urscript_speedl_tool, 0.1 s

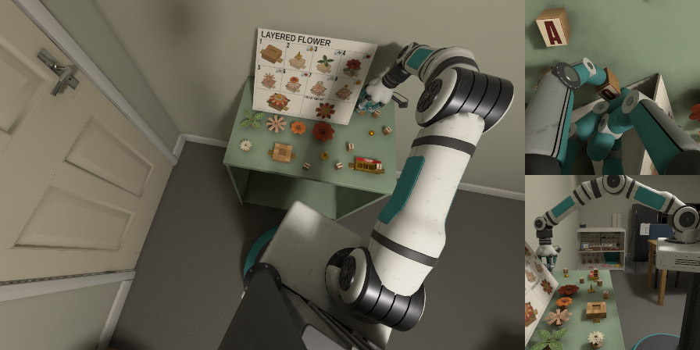R 420 734 581, -20 98 1, -98 -20 5, 16, tips 0 -25 147, -20 7 93, 7 10 148, -6 9 147, 13 4 122. Base. Camera 781, 0 93 36, 100 0 0

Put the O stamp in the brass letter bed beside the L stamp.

speedl(in_tool([0.138, -0.001, -0.107, 0.01, -0.06, 0.94]), a=5)
rq_move(252)
set_thumb([0.000, 0.000, 0.000])
set_index([0.000, 0.000, 0.000])
set_middle([0.000, 0.000, 0.000])
set_ring([0.000, 0.000, 0.000])
set_little([0.000, 0.000, 0.000])
set_base([0.000, 0.000, 0.00])
